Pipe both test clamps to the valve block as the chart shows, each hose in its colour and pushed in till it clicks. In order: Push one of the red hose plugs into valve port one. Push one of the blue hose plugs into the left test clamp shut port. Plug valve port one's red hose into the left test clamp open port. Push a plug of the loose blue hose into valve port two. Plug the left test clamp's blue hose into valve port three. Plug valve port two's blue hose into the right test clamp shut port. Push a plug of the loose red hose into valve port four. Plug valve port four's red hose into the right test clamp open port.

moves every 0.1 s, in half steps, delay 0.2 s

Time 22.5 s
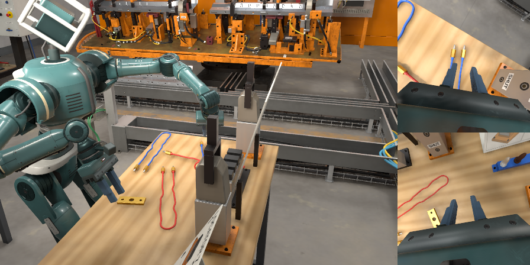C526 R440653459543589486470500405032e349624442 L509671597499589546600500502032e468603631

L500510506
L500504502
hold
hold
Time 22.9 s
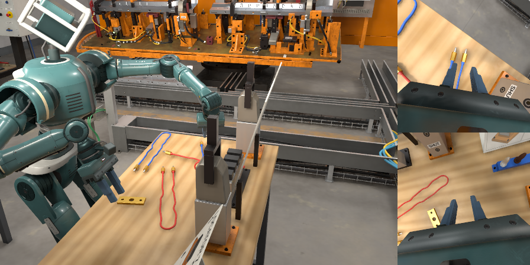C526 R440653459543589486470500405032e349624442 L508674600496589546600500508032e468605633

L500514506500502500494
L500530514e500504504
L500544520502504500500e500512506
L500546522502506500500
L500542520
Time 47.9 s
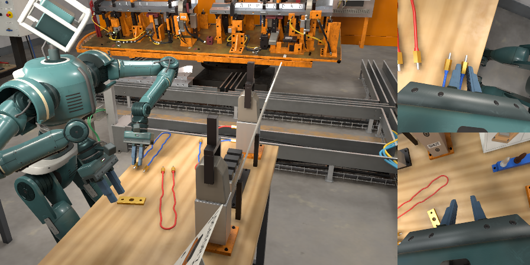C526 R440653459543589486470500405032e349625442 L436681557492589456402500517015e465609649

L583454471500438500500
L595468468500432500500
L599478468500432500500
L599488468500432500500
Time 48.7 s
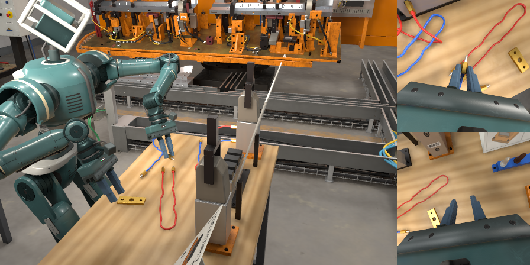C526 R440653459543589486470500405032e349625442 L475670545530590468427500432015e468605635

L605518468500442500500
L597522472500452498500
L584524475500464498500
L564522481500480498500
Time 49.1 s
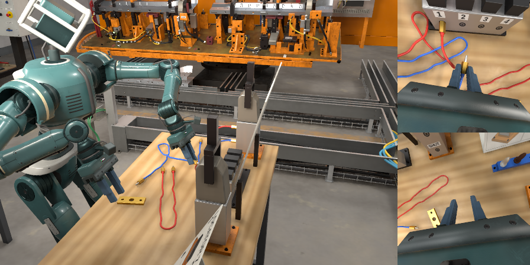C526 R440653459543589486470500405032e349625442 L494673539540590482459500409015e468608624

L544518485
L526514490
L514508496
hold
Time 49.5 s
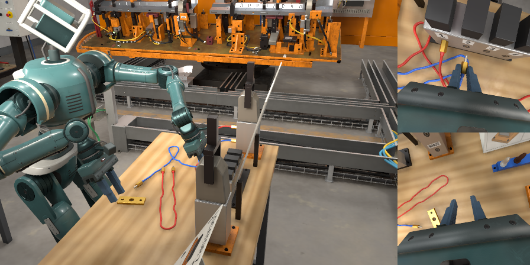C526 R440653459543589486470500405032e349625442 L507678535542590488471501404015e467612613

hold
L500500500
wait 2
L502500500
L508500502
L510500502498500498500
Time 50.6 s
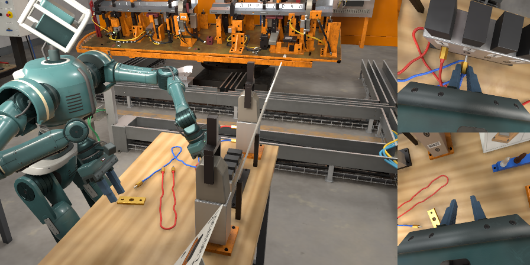C526 R440653459543589486470500405032e349625442 L510678535544589487471500404015e467613613

L512500496
L510500496
L512498496
L512498496
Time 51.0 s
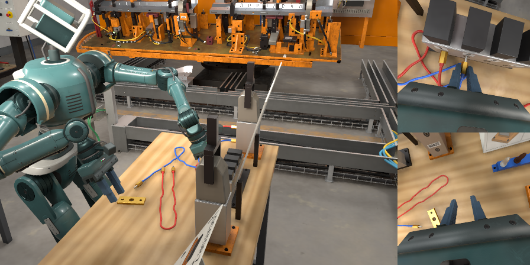C526 R440653459543589486470500405032e349625442 L513678534543589487471500404015e466613611

L514498496
L514498496
L516498494
L520498494
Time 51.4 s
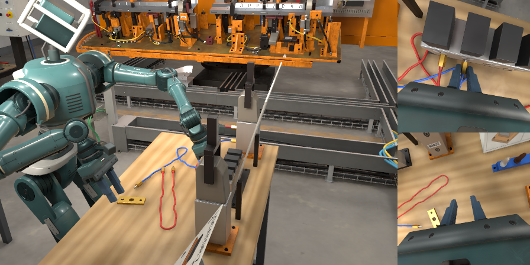C526 R440653459543589486470500405032e349625442 L514678534542590487471500404015e466614610

L522498494
L520498494
L502500500500500498500
hold
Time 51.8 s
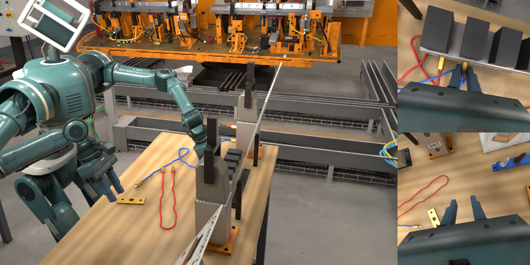C526 R440653459543589486470500405032e349625442 L515678533542590488471501404015e465614608

hold
hold
hold
hold
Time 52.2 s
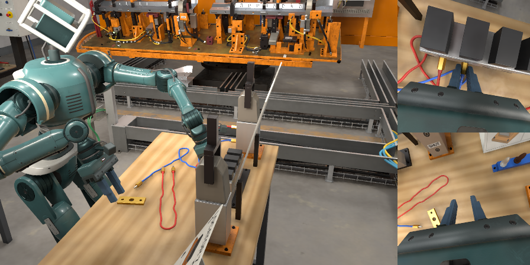C526 R440653459543589486470500405032e349625442 L516678533542590488471501404015e466614609

L498498500498500496500
L496498502
hold
hold
L498498500
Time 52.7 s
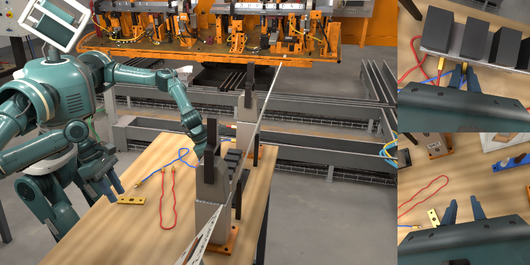C526 R441653459543589486470500405032e349625442 L516678533544589487470500404015e466614610

hold
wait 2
L500500500
hold
hold
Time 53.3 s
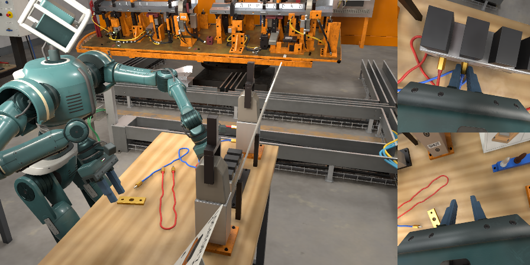C526 R440653459543589486470500405032e349625442 L516678533544589487471500404015e466614609

hold
L500500500500500500517
L498498500
L496498502
L496498502
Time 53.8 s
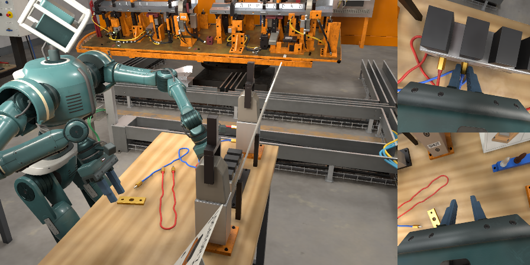C526 R440653459543589486470500405032e349625442 L515678533544589487471500404024e466614609

hold
hold
L500500502
L494486508
L484466518
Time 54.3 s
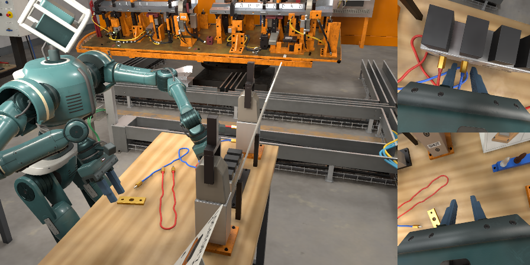C526 R440653459543589486470500405032e349625442 L515678534544589487471500404032e466613610

L475454536500484500500
L473454558500462500500
L475464576500444502500
L478472588500434502500
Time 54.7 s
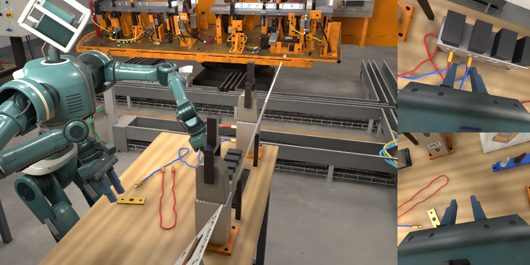C526 R440653459543589486470500405032e349625442 L510669541545589493483500401032e467608617

L480482592500430500500
L480490594500428500500
L482496594500428502500
L482498594502426502500
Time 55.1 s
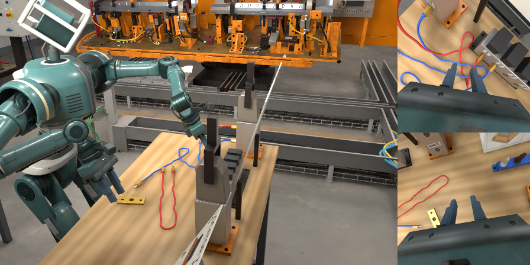C526 R440653459543589486470500405032e349625442 L506665560543589515533500405032e468604625

L484504594502426500500
L484508592500428500500
L484512592500428500500
L484516590500428500500
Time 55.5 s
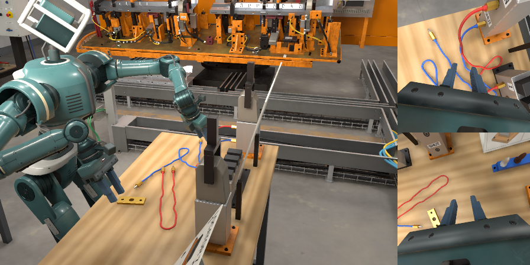C526 R440653459543589486470500405032e349625442 L503665578532589533572500431032e468605631

L485520582502434502500e493500536
L489522572502442502500e495496530
L493522556500454500500e496504526
L495524542500470500500
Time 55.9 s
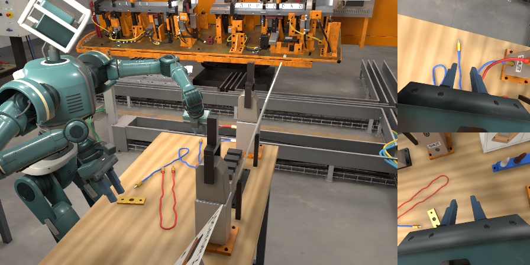C526 R440653459543589486470500405032e349625442 L499669596511589544597500474032e467607640

L498520526500486500500
L500512512
L500508504
L500504502
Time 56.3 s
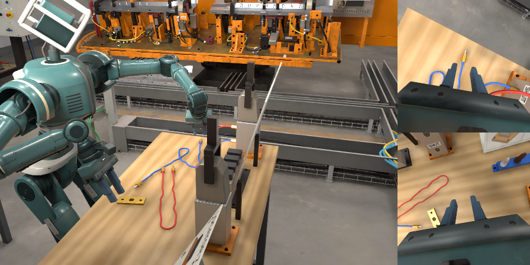C526 R440653459543589486470500405032e349625442 L498673604503589546600500494032e466608645

hold
hold
Re494486500 L502514508500502500500
L502530516
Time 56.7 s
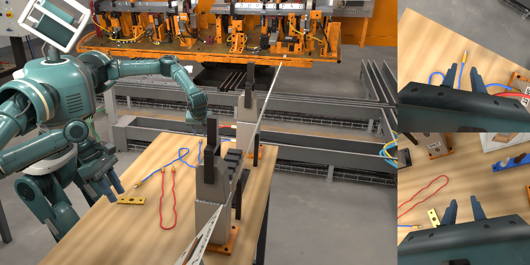C526 R440653459543589486470500405032e349625442 L498674604503589546600500493032e466608646

L502544522500504500500
L504550524502506498500
L504542520
L502532516500502500500
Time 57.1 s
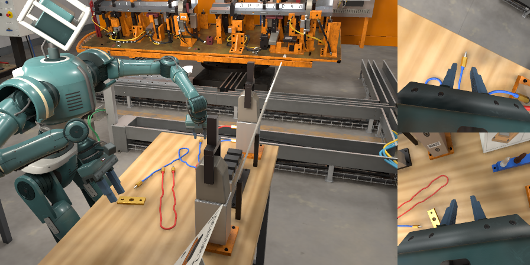C526 R440653459543589486470500405032e348623443 L499682609504589546600500490032e465611648

L502522512
L500512508
L500506504
hold
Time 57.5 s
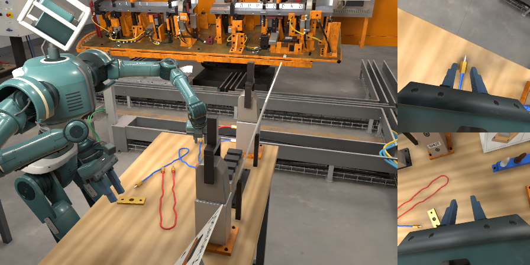C526 R440653459543589486470500405032e348623443 L499687611505589546599500490032e465613649

hold
L500500500500500500468
hold
hold
hold
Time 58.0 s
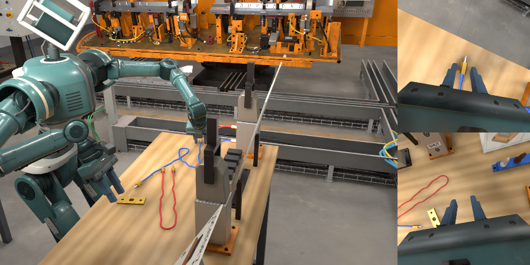C526 R440653459543589486470500405032e348623443 L499688611505589546599500490028e465613649

hold
hold
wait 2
L496486500
L490468498500502500500
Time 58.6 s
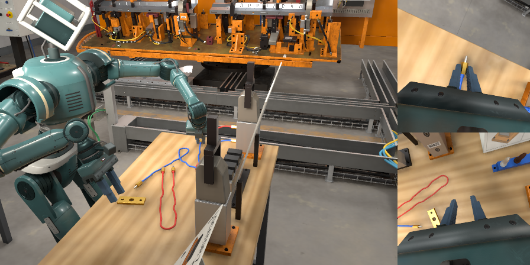C526 R440653459543589486470500405032e348623443 L499688611505589546599500490015e465613649

L484448488500508500500
L478434474500518500500
L475432452500536500500
L475436432500554500500
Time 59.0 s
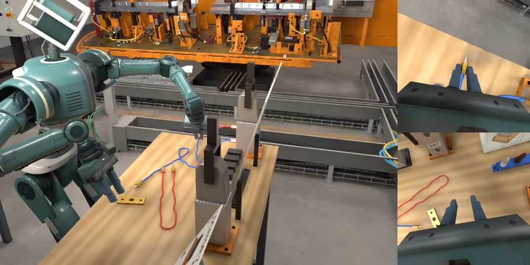C526 R440653459543589486470500405032e348623443 L496678609508589545598500483015e464608651

L477450416500564502500
L482464408500566502500
L486476402500566500500
L490484398500566500500
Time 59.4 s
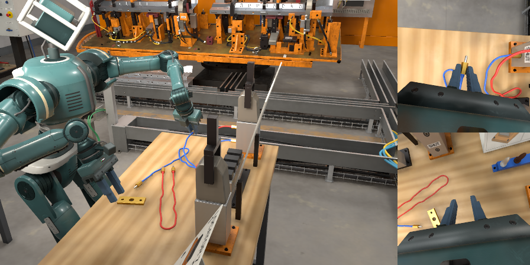C526 R440653459543589486470500405032e348623442 L491666592527589538581500442015e466603644

L492492396500566500500
L494498394500566500500
L498502392498566500500
L502506392498564500500
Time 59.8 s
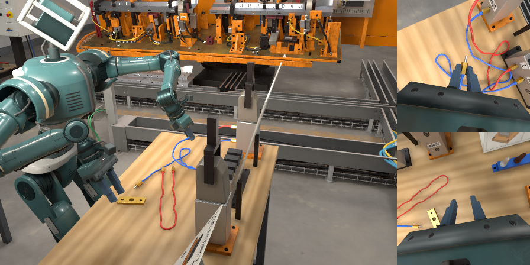C526 R440653459543589486470500405032e348623443 L489664570541589521544501410015e468601632

L506514392500564500500
L512520390500562500500
L520526390498558500500
L528532394498552500500
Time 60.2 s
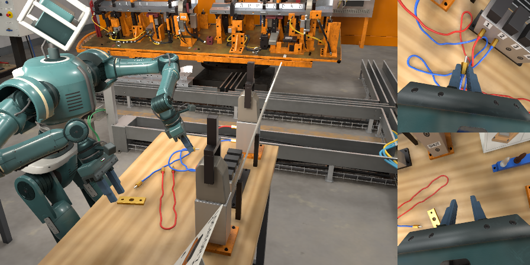C526 R440653459543589486470500405032e348623443 L491667546546589500498501400015e468602619

L540536409498536500500
L545538429498518500500
L543532455
L536524477500502498500
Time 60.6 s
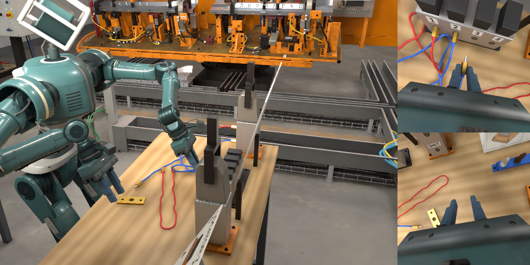C526 R440653459543589486470500405032e348623443 L497673528544589487471500404015e466607609

L524516490
L514508496
L506504500498498500500
hold
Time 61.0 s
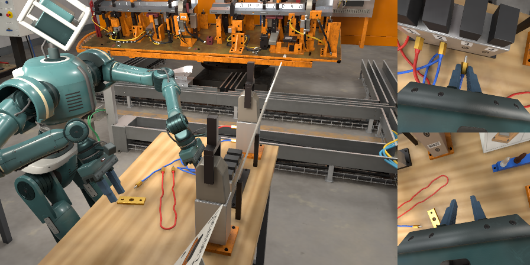C526 R440653459543589486470500405032e348623443 L504678522544589486469501405015e463611601

hold
L500500500
hold
hold
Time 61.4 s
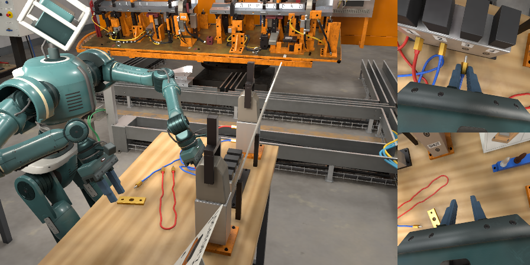C526 R440653459543589486470500405032e348623443 L504678523544589486470500405015e463612601

L502500500
L508500502
L510500502500500498500
L512500504
L512500502
L512500498
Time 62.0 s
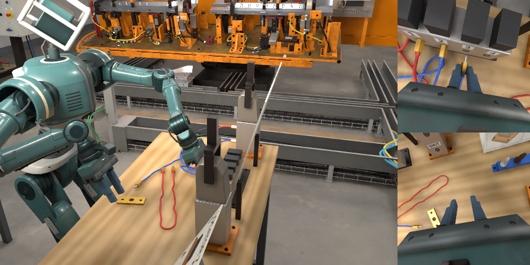C526 R440653459543589486470500405032e348623443 L506678523545588486470500405015e464612601

L510500496
L510498496
L512498498
L512500496
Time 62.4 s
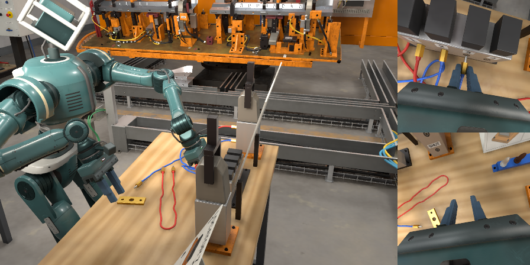C526 R440653459543589486470500405032e348623443 L508678523545588486470500405015e463612600

L514498496
L514498496
L514498496
L514496496
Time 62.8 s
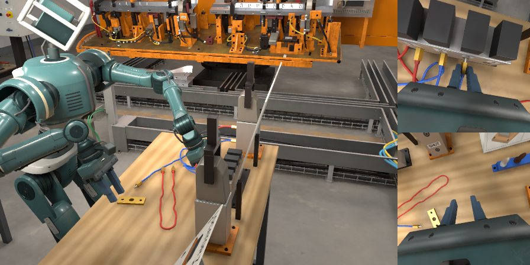C526 R440653459543589486470500405032e348623443 L510678522544589486470500405015e463613599

L518496494
L520498494
L522498494
L522496494
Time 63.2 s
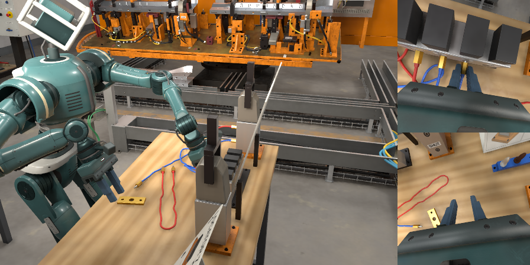C526 R440653459543589486470500405032e348623443 L512678521543589487470500405015e462613597

L502500500500500500500
L500500500498500496500
hold
hold
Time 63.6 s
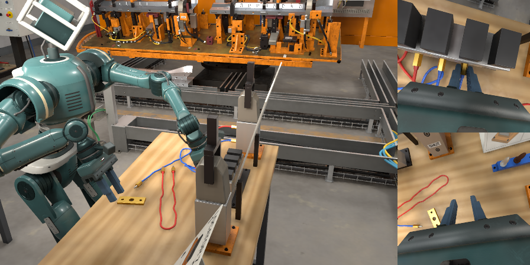C526 R440653459543589486470500405032e348623443 L512678521543589487470500405015e461613596

hold
hold
L498496502498500498500
L494496502
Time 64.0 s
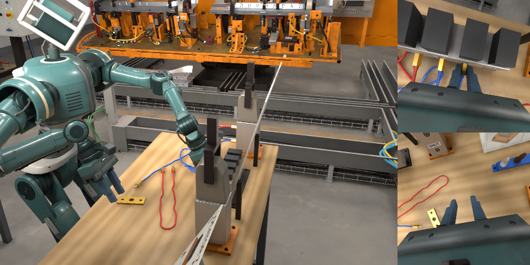C526 R440653459543589486470500405032e348623442 L512678521544589486470500405015e462613597

hold
hold
L498498500
hold
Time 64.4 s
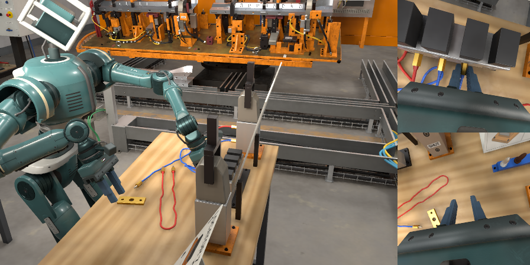C526 R441653459543589486470500405032e348623442 L512678521545588485470500405015e462613598

hold
hold
L500500500
hold
hold
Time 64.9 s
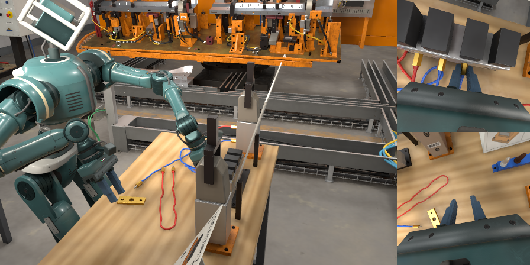C526 R440653459543589486470500405032e348623443 L512678521545588486470500405015e462613598

hold
R500500504500502500500 L500500500500500500517
R504502522500510500500 L496498502
R507506546500522500500 L494498502
R509510568500534500500 L498498502
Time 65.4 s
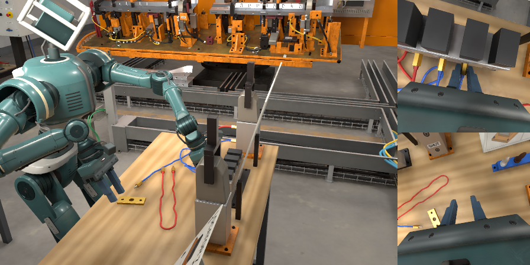C526 R441654461543589485467500406032e350625443 L512678521545588486470500405025e462613598

R511512584500544502500e604560526 L498496504
R512514594500554502500e625542532 L490480512
R512514598500558500500e631514536 L484464524
R510512588498552500500e618468524 L479460540
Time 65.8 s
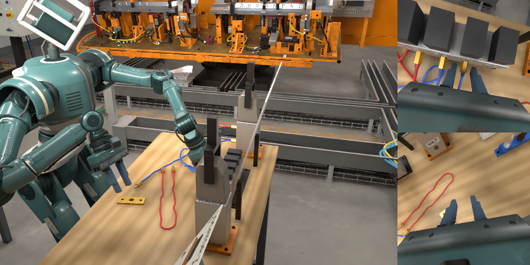C526 R443656478535590473439500421032e371636448 L511676523545588486470500405032e463611600

R509510574498546500500e602430516 L479464554
R507512570500546500500e598418524 L479466564
R507516580502554500500e605422544 L479466584502500502500
R506518588502562500500e609430566 L478466606
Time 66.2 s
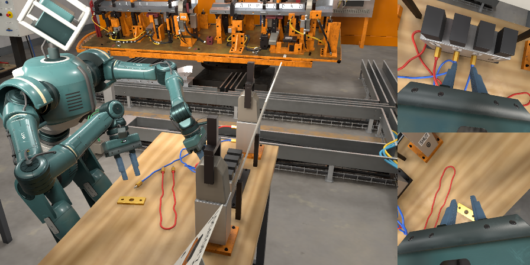C526 R445659496523589461415500448032e395625454 L506668533545588485470500405032e467605613

R506518592500566498500e601452582 L480470618
R504522594500566498500e586468588 L480474620
R502526592502566500500e570474585 L480476618
R502528586502566498500e557474581 L482480620
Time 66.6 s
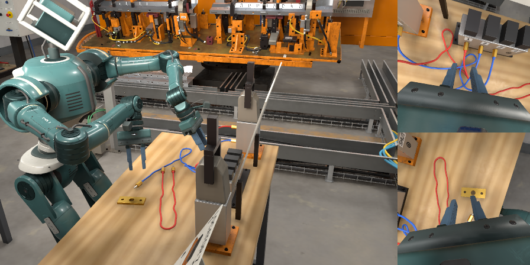C526 R446663515503589455400500493032e417614470 L501661557545588486470500405032e467599638

R501530574502560498500e543478573 L484482622502500504500
R499530560502552498500e529480555 L486484622
R499528538502538498500e517486536 L486486620
R498526522502524500500e510488520 L486490622
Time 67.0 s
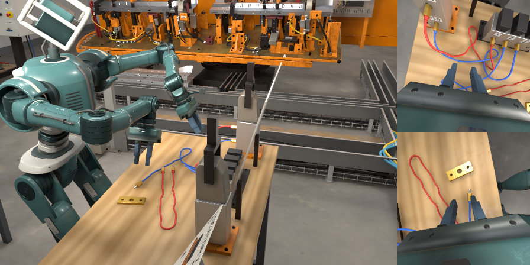C526 R446669530485589457405500533032e425610483 L498657580544589486470500405032e462597657

R498518508e506486512 L488488622
R498512500e502490502 L488490620
R500504498500500498500 L490490608
L490494594502500502500
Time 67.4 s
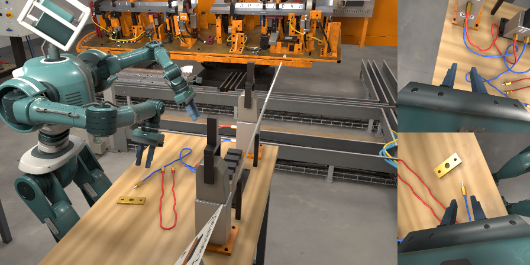C526 R445674534479589460412500547032e428607489 L495654605544589486470500405032e446599680

R500500500 L495496570
L497498548
L498498528
L500500514
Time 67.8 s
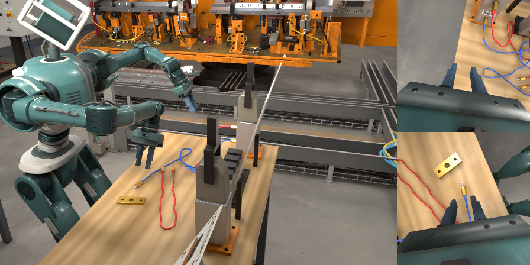C526 R445674534479590460412500547032e428606489 L493653624543589486470500405032e429603695

L500500506
hold
hold
R500502498
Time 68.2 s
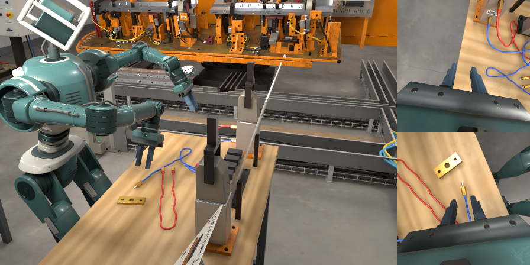C526 R445674534479590461412500547032e428606489 L493653626543589487470500405032e427603695

R496514492e498494498
R492530486e498488496
R490540482500498502500e496500490
R488544480502498502500e494514488
R490542480
